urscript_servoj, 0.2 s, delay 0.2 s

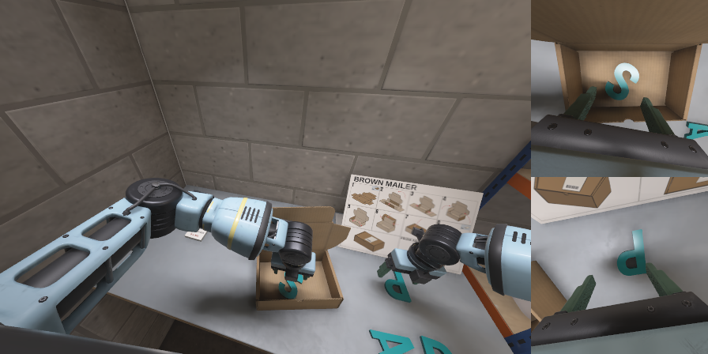R joints 97 63 -121 104 77 -55 51, 414 -373 81, 11 1 -99, -9 -100 -2, 89. L joints 87 7 -105 99 67 -75 92, 374 -35 108, 17 -2 -98, -9 -100 0, 78. Torso joints 519. Base. Camera 96 10 659, 81 9 -58, 11 -99 0
servoj([1.6902, 1.0937, -2.1042, 1.8143, 1.3446, -0.9657, 0.8906]) # right
rq_move(49) # right
servoj([1.5265, 0.1284, -1.8377, 1.7233, 1.1758, -1.3122, 1.5989]) # left
rq_move(73) # left
set_torso([0.519])
set_base([0.000, 0.000, 0.0000])

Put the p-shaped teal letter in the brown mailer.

servoj([1.6831, 1.0932, -2.0955, 1.7376, 1.4273, -1.0068, 0.8090]) # right
servoj([1.5261, 0.1276, -1.8378, 1.7210, 1.1764, -1.3120, 1.5976]) # left
set_base([0.000, 0.000, -0.0001])
